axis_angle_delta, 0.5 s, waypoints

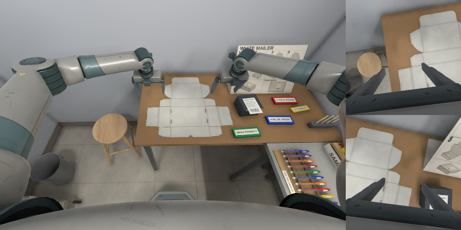R 720 -308 907, 24 1 -97, 6 -100 0, 128. L 713 115 911, 20 0 -98, 0 -100 0, 128. Base. Head -1 56. Camera 128 -2 1536, 56 -1 -83, -1 -100 0

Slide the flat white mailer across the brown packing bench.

right position: -0.8 -0.2 0.2; rotation: 0.01 0.53 -0.85 4.0
left position: 0.0 0.1 0.1; rotation: -0.16 -0.29 -0.94 0.2
base: 0.0 0.0 0.0
